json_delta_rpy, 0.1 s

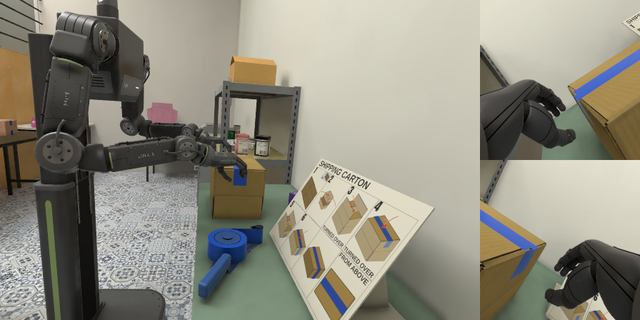R 491 -136 947, 44 31 -84, 86 13 50, 30, tips 13 18 104, 17 61 106, 4 61 105, -10 61 102, -23 63 92. L 463 232 946, 48 -24 -84, -87 0 -49, 30, tips 13 -18 105, 18 -61 105, 4 -60 105, -10 -61 102, -23 -63 92. Base. Camera 426 -957 1165, 9 98 -20, 99 -8 6

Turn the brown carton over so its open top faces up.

{"right": {"position": {"x": 5.2, "y": 9.2, "z": -1.0}, "rotation": {"roll": 4.5, "pitch": -3.2, "yaw": -0.2}}, "left": {"position": {"x": 6.5, "y": -1.0, "z": 0.2}, "rotation": {"roll": -3.8, "pitch": -3.9, "yaw": -0.5}}}
